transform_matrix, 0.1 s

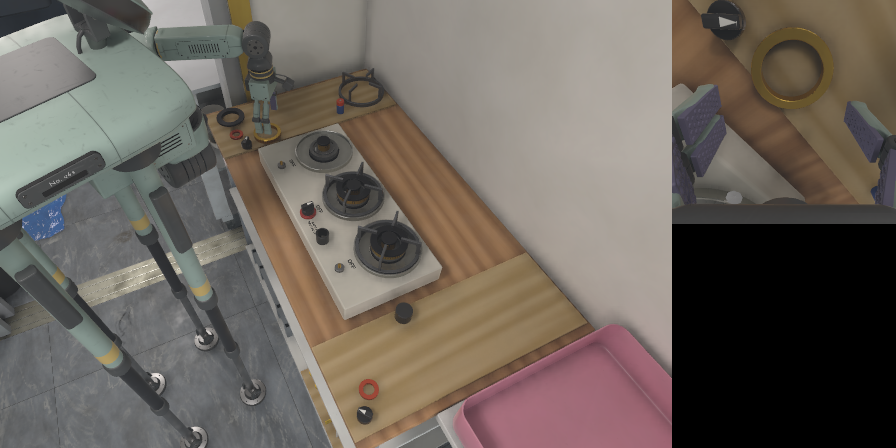R 554 127 880, 0 -1 -100, 83 56 -1, 98. Base. Camera -59 -781 1763, 43 44 -79, 71 -70 -1
matrix: -0.563 0.827 0.000 0.554 0.826 0.563 -0.010 0.127 -0.008 -0.005 -1.000 0.880; gripper: 0.098
base: 0.000 0.000 0.000

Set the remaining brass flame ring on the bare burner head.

matrix: -0.622 0.783 0.000 0.551 0.783 0.622 0.004 0.143 0.003 0.003 -1.000 0.857
